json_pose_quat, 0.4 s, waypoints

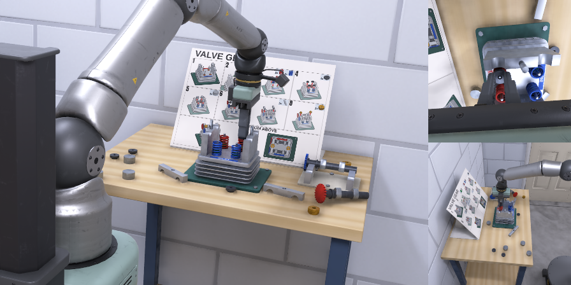R 675 -143 114, 1 0 -100, -100 -1 -1, 13. Camera -807 -461 545, 92 24 -29, 28 -96 8
{"arm": {"position": [0.675, -0.143, 0.114], "rotation": [0.003, -0.710, 0.704, -0.003], "gripper": 0.013}}

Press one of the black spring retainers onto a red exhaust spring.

{"arm": {"position": [0.675, -0.143, 0.106], "rotation": [0.003, -0.708, 0.706, 0.003]}}
